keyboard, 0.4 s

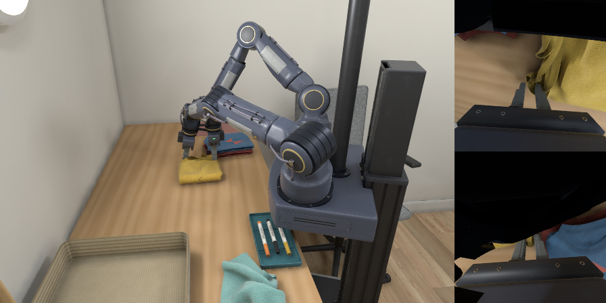R -69 662 1308, 0 100 -1, -8 1 100, 17. L -196 665 1318, -22 96 15, 7 17 -98, 20. Base. Camera 1473, -1 44 90, 100 2 0

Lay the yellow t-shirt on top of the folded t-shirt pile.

R> r50 q2 z5 L> d4 r50 s10 q2 z8
